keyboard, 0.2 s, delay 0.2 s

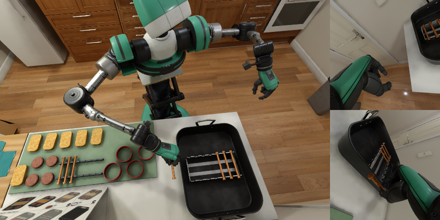R 15 727 157, 10 89 -45, 99 -6 10, 0, tips 15 36 124, 16 56 126, 6 45 64, -10 42 58, -22 42 53. L 445 644 462, 0 100 0, -53 0 85, 10, tips 15 -29 124, 15 -64 125, 7 -44 74, -10 -40 66, -21 -39 59. Base. Camera 846, -2 86 51, 100 2 0

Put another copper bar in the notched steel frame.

R> d49 r3 w1 l2
